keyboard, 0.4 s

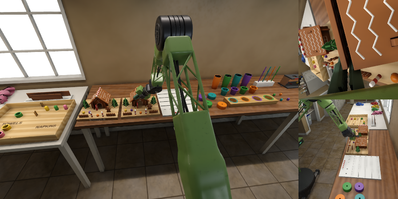R -124 656 894, -70 67 26, 70 71 8, 6. Base. Camera 757, 0 60 80, 100 0 0

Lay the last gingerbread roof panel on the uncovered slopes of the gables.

> d4 f4 w1 x6
